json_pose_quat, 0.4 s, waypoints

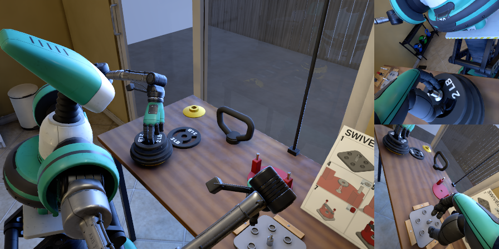R 438 -457 220, 0 1 -100, 58 82 1, 24, tips 15 27 124, 23 66 125, 6 67 125, -10 40 66, -21 39 59. L 363 97 101, -3 0 -100, 49 87 -1, 29, tips 16 -25 124, 24 -71 125, 5 -68 125, -10 -43 55, -22 -42 50. Base. Camera 113 -829 803, 33 76 -56, 91 -42 -3
{"right": {"position": [0.438, -0.457, 0.220], "rotation": [0.000, -0.304, -0.953, -0.003], "gripper": 0.024, "thumb": [0.015, 0.027, 0.124], "index": [0.023, 0.066, 0.125], "middle": [0.006, 0.067, 0.125], "ring": [-0.010, 0.040, 0.066], "little": [-0.021, 0.039, 0.059]}, "left": {"position": [0.363, 0.097, 0.101], "rotation": [0.013, -0.253, -0.967, 0.001], "gripper": 0.029, "thumb": [0.016, -0.025, 0.124], "index": [0.024, -0.071, 0.125], "middle": [0.005, -0.068, 0.125], "ring": [-0.010, -0.043, 0.055], "little": [-0.022, -0.042, 0.050]}, "base": [0.000, 0.000, 0.000]}

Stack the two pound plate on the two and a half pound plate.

{"right": {"position": [0.437, -0.457, 0.220], "middle": [0.006, 0.066, 0.125], "ring": [-0.010, 0.040, 0.065]}, "left": {"position": [0.362, 0.097, 0.091], "rotation": [0.013, -0.253, -0.967, 0.002], "gripper": 0.014, "thumb": [0.020, -0.062, 0.108], "index": [0.021, -0.049, 0.118], "middle": [0.006, -0.052, 0.118], "ring": [-0.010, -0.043, 0.056], "little": [-0.021, -0.042, 0.050]}}
